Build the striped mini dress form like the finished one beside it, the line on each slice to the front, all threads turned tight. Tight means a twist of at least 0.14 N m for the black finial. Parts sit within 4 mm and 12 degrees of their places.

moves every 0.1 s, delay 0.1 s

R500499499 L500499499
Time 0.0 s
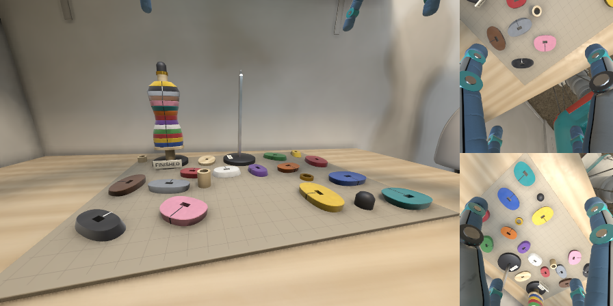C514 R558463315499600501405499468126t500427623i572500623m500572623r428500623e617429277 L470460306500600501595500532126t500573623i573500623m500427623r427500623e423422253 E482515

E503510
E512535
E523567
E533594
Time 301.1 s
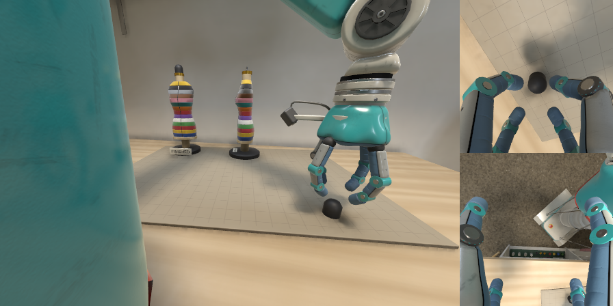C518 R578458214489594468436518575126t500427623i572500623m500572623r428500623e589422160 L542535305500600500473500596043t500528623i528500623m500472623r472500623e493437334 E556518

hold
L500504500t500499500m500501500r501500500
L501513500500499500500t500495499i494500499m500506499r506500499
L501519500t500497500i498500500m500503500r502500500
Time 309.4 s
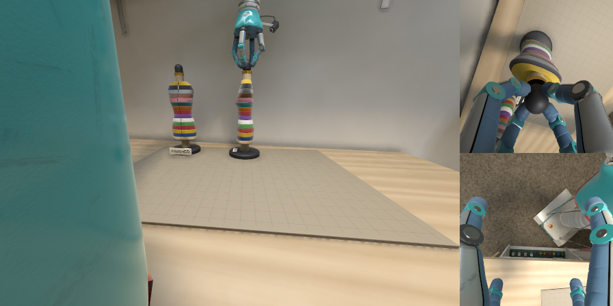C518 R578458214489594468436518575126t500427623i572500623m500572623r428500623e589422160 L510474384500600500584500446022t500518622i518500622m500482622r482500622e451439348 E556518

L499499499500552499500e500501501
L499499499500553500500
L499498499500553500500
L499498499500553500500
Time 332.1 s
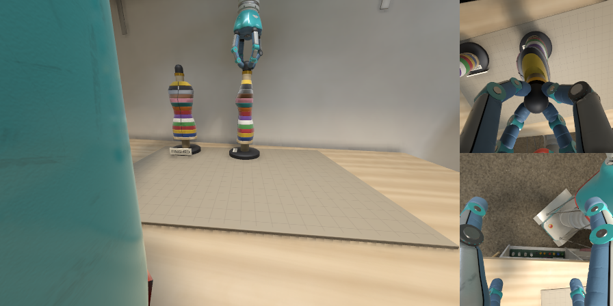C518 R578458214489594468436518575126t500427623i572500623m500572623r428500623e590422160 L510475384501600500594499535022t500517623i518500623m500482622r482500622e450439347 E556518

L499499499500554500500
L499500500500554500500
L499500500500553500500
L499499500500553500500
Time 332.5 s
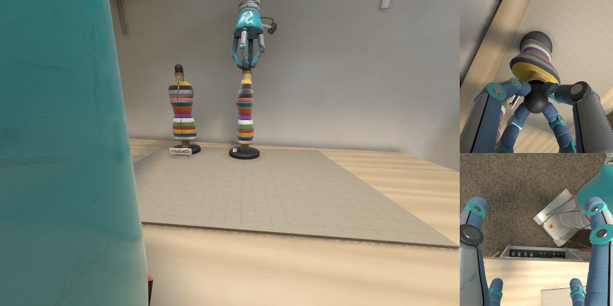C518 R578458214489594468436518575126t500427623i572500623m500572623r428500623e589422160 L510475384500600500590500456022t500517623i518500623m500482622r482500622e450440348 E556518

L499499500500553500500e500501500
L499500500500553500500
L499500499500553500500
L499500500499554500500
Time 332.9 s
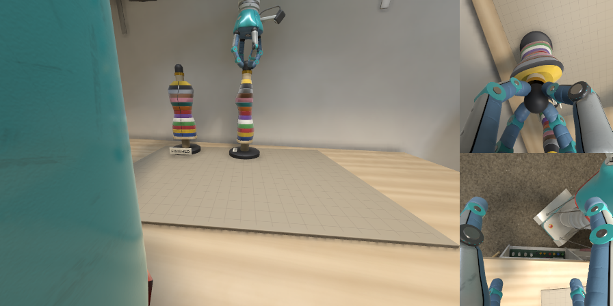C518 R578457214489594468436518575126t500427623i572500623m500572623r428500623e589422161 L510474384500600500521500402022t500517623i518500623m500482622r482500622e451441348 E556518

L499500500500554500500
L499499500500553500500i489501495m500510496r510501496e499501500
L499499500500549500500
L499500500500531500500
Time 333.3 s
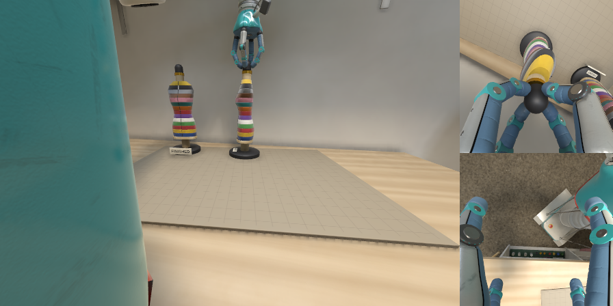C518 R578457214489594468436518575126t500427623i572500623m500572623r428500623e589422160 L510475384500600500453500412022t500517623i518500623m500482622r482500622e451442349 E556518

hold
L499499500500502500500
hold
Lt500493497r510501496
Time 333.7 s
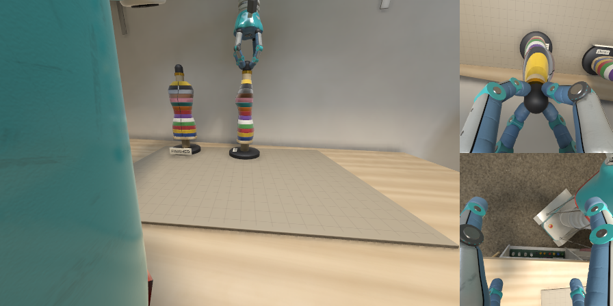C518 R578457214489594468436518575126t500427623i572500623m500572623r428500623e589422161 L510475384500600500430500429022t500517623i518500623m500482622r482500622e451442349 E556518

Lt500494498i492500497m500507497r507500497
Lt500498499i497500499m500503499r503500499
Lt500501500i501500500m500499500r499500500
Lt500502500i502500500m500498500r498500500
Lt500503500i503500500m500497500r497500500
Lt500504500i504500500m500496500r496500500
Lt500505500i504500500m500496500r496500500
L500499499
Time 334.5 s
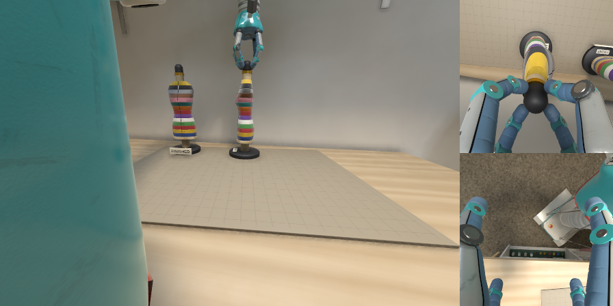C518 R578457214489594468436518575126t500427623i572500623m500572623r428500623e589422160 L510475384500600500430500428031t500522623i522500623m500478623r478500623e451442349 E556518

Li502500500
Lm500499501r499500501
L499498499500496500500
L499497499500477500500r499500500
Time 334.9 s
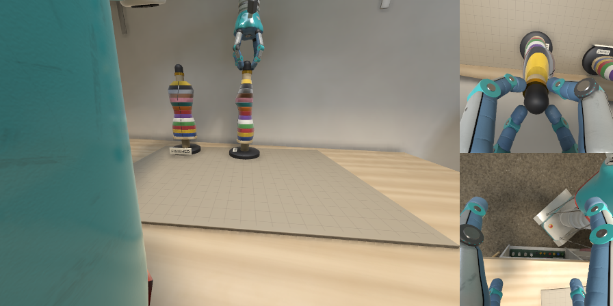C518 R578457214489594468436518575126t500427623i572500623m500572623r428500623e589422160 L510475384500600500431500428036t500525623i524500623m500475623r476500623e451442349 E556518

L499497500500458500500
L499498500500449500500
L499499499500447500500e500495498
L499499499500447500500
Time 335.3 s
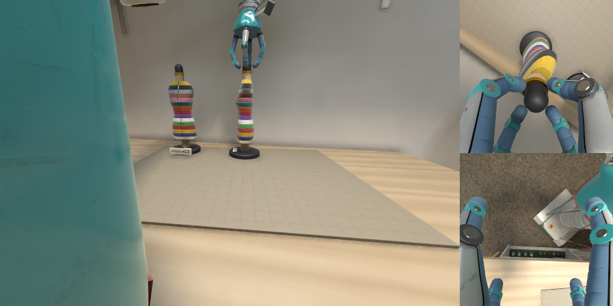C518 R578457214489594468436518575126t500427623i572500623m500572623r428500623e589422160 L510475384500600500496500400036t500525623i524500623m500475623r475500623e451441348 E556518

L500498499500447500500
L500498500500447500500
L499498500500447500500
L499499499500446500500e499495498
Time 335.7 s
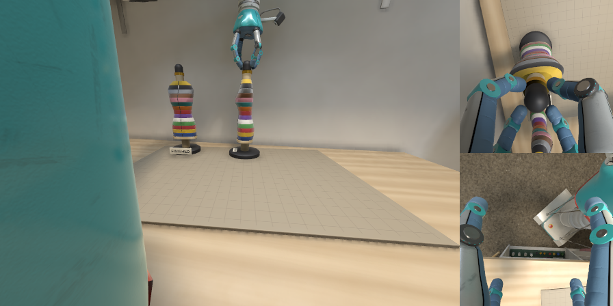C518 R578457214489594468436518575126t500427623i572500623m500572623r428500623e589422160 L510474384500600500562500421036t500525623i524500623m500475623r475500623e451440348 E556518

L499499499500446500500
L499498499500447500500
L499499500500447501500
L499499500500447501500
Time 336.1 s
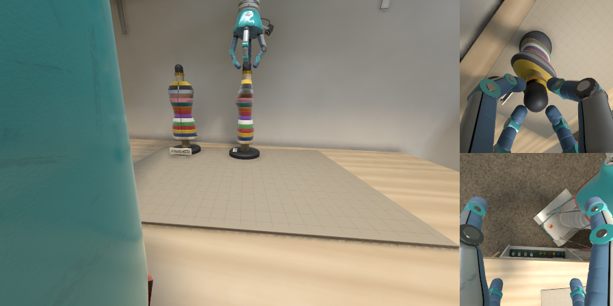C518 R578458214489594468436518575126t500427623i572500623m500572623r428500623e589422160 L510474384500600500600500490036t500525623i524500623m500475623r475500623e450439347 E556518

L500499499500447500500e500495497
L500498499501447500500
L499498499501446500500
L499499500500446500500
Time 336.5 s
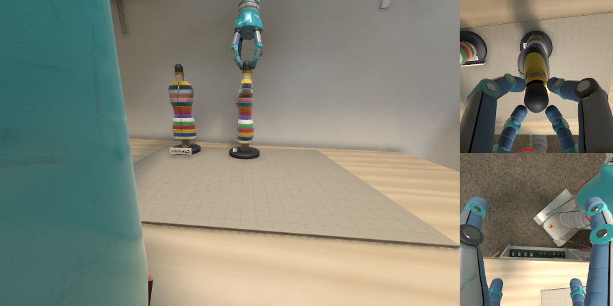C518 R578457214489594468436518575126t500427623i572500623m500572623r428500623e589422160 L510474384500600500576500565036t500525623i524500623m500475623r475500623e451437346 E556518

L499499500500447500500
L500498499500447500500
L500498499500447500500e501494497
L499499500500447500500
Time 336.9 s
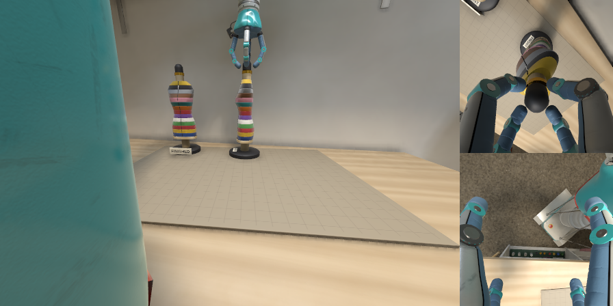C518 R578457214489594468436518575126t500427623i572500623m500572623r428500623e589422160 L510474384500600500505500600036t500525623i524500623m500475623r475500623e450437346 E556518

L499499500500447500500
L499499500500447500500
L499498500500447500500
L499498499500446500500e502494497
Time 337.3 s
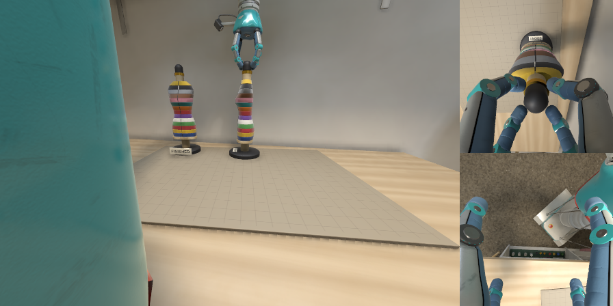C518 R578458214489594468436518575126t500427623i572500623m500572623r428500623e589422160 L510475384500600500432500573036t500525623i524500623m500475623r475500623e451435345 E556518

L499498499500450500500
L499499499500469500500
hold
hold
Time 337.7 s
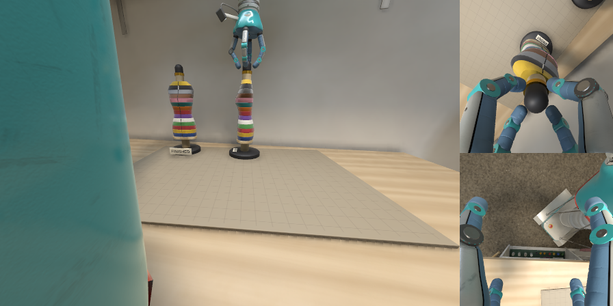C518 R578457214489594468436518575126t500427623i572500623m500572623r428500623e589422160 L510475384500600501403500524036t500525623i524500623m500475623r475500623e451433344 E556518

hold
L500498499500500500500t500496500i496500500m500505500r503500500
Lt500495500i495500500m500506500r504500500
Lt500495500i495500500m500506500r504500500
L499499500t500495500i495500500m500505499r504500500
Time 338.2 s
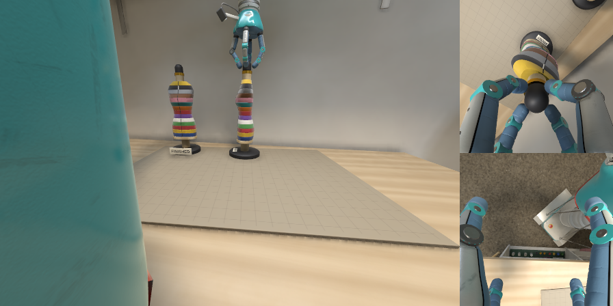C518 R578457214489594468436518575126t500427623i572500623m500572623r428500623e589422160 L510474384500600500403500524028t500521623i521500623m500479624r478500623e451433344 E556518

Lt500497500r504500500
Lt500494497i491500496m500510496r508500497
Lt500489494i483500491m500518491r516500492
Lt500489494
L499498500500504500500t500493497i489500495m500513494r509500496
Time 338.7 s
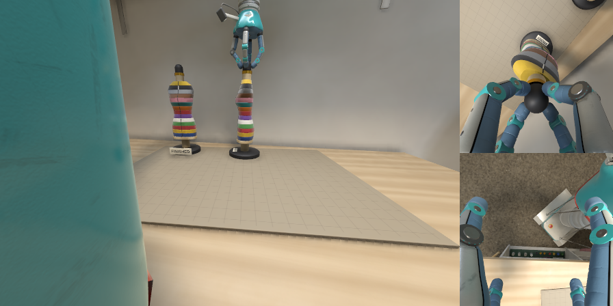C518 R578457214489594468436518575126t500427623i572500623m500572623r428500623e589422160 L510475384500600500403500524022t500518623i518500622m500482623r482500622e451433344 E556518

L499498499500522500500t500492496i489500494m500514493r510500495
L499499499500542500500i488500494
L499500500500552500500
L499501500500554500500t500491496i487500494m500515493r511500495e499503502
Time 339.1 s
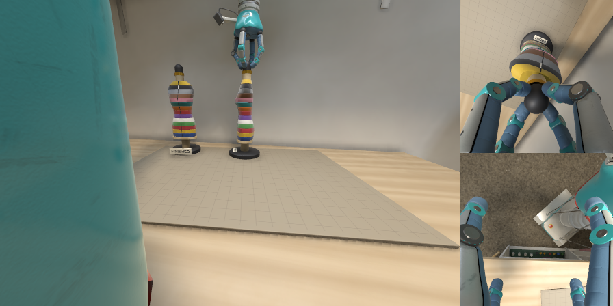C518 R578457214489594468436518575126t500427623i572500623m500572623r428500623e589422160 L510475384500600500416500554022t500518623i517500622m500483623r482500622e451434345 E556518

L499501500500554500500t500491495i486500493m500516492r512500494
L499500499500554500500t500489494i485500492m500517491r514500493
L499500500499554500500t500488494i482500491m500519490r516500492
L499500500499554500500t500486493i480500489m500521488r518500490
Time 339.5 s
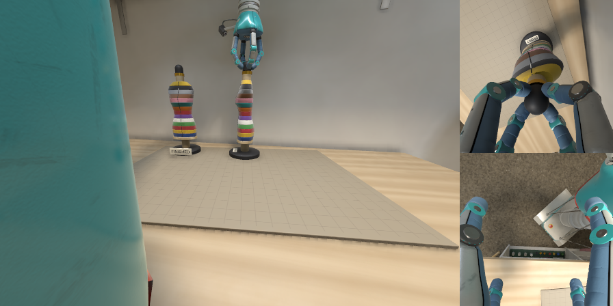C518 R578458214489594468436518575126t500427623i572500623m500572623r428500623e589422160 L510475384500600501482499598021t500517622i517500622m500483622r482500622e450436346 E556518

L499500499500554499500t500488494i483500491m500519490r516500492e499502501
L499500499500554499500t500490495i485500492m500517491r514500493
L499499499500554500500t500488494i483500491m500519490r516500492
L500500499500554500500t500486493i481500489m500521488r518500490
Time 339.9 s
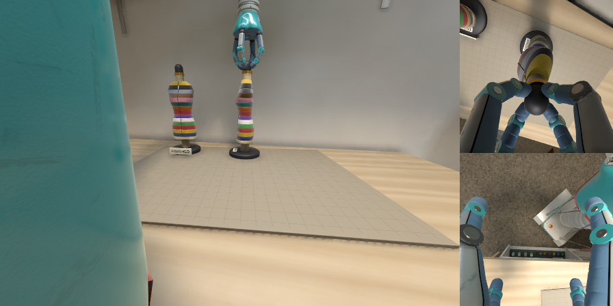C518 R578457214489594468436518575126t500427623i572500623m500572623r428500623e589422160 L510475384500600500559500581020t500517622i517500622m500483622r482500621e450437346 E556518

L499500499500554499500t500485492i480500488m500522487r519500489
L499499499500555499500r519500490e499502501
L499499499500554500500i480500489
L499499499500554500500
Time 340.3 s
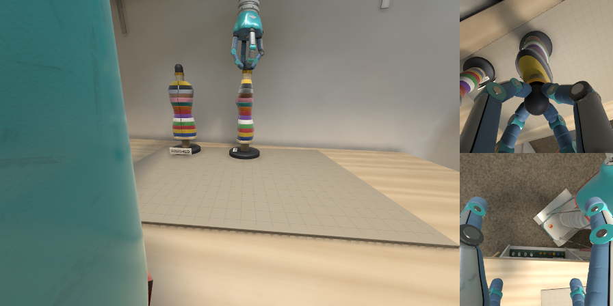C518 R578457214489594468436518575126t500427623i572500623m500572623r428500623e589422160 L510475384500600500599500512020t500517622i517500621m500484622r483500621e450439347 E556518

L499499499500554500500t500487494i482500491m500520490r517500492
L499499499500553500500t500486493i480500489m500522488r519500490
L499499499500547500500e499500500
L499499499500540499500t500487493i482500490m500520489r517500491
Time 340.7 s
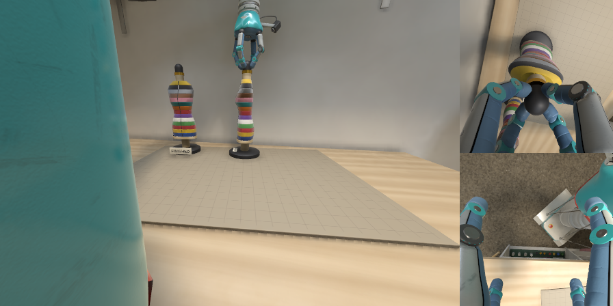C518 R578457214489594468436518575126t500427623i572500623m500572623r428500623e589422160 L510475384500600500572500430020t500517622i517500622m500483622r483500621e450440348 E556518

L499499499500535499500t500486492i480500488m500522487r519500490
L499499499500532500500
L499499499500529500500
L499498499500527500500i480500489m500521488r518500490
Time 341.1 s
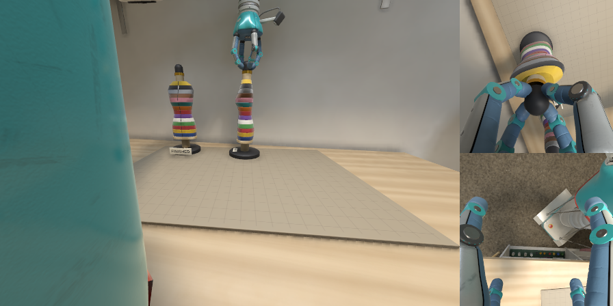C518 R578457214489594468436518575126t500427623i572500623m500572623r428500623e589422160 L510476384500600500534500406019t500517622i516500621m500484622r483500621e450441348 E556518

L499498500500526500500
L500498500500523500500
L500498499500515500500
L500498499
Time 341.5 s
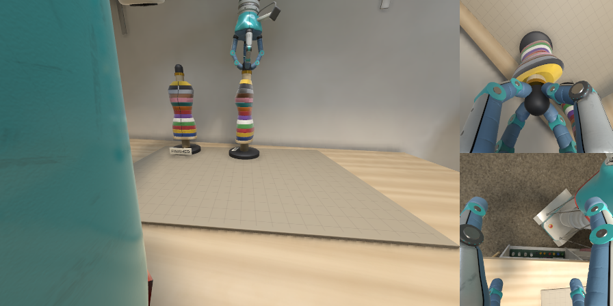C518 R578457214489594468436518575126t500427623i572500623m500572623r428500623e589422160 L510476384500600500496500400019t500517622i516500621m500484622r483500621e450442349 E556518

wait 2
Lt500492496i490500495m500511495r510500495
Lt500501500i499500500m500501500r501500500
Lt500501500i501500500m500499500r499500500
Lt500502500i502500500m500497500r498500500
Lt500503500i503500500m500497500r497500500
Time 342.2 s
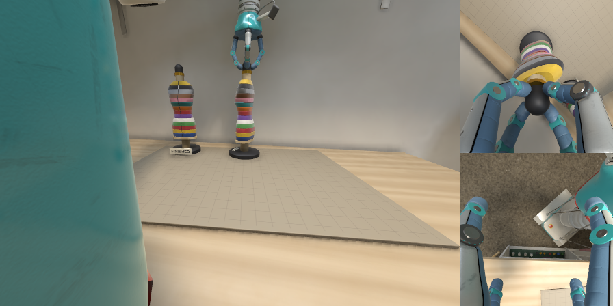C518 R578457214489594468436518575126t500427623i572500623m500572623r428500623e589422160 L510476384500600500493500400023t500519622i518500622m500482622r481500622e451442349 E556518

Lt500508500i509500500m500490500r492500500
Lt500511501i512500501m500488501r488500501
Lr491500501
Lr494500501
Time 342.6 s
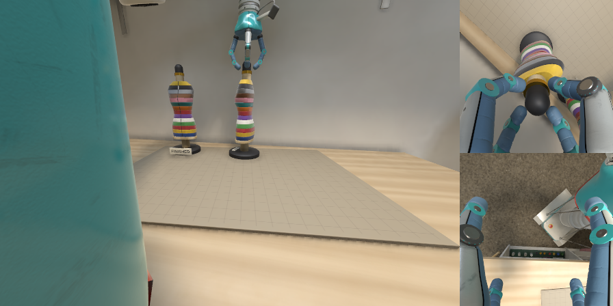C518 R578457214489594468436518575126t500427623i572500623m500572623r428500623e589422160 L510476384500600500493500400042t500528623i527500622m500473623r472500623e451442349 E556518

Lt500502500i503500500m500497500
Li502500500
hold
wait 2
L499487499
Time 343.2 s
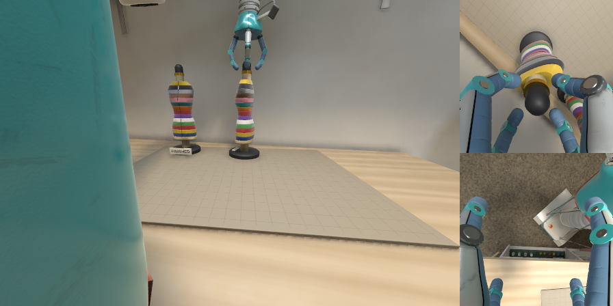C518 R578457214489594468436518575126t500427623i572500623m500572623r428500623e589422160 L510476384500600500493500400049t500531623i531500623m500469623r469500623e451442349 E556518

L499476499
L497475496
L492480492
L482490482e477495496
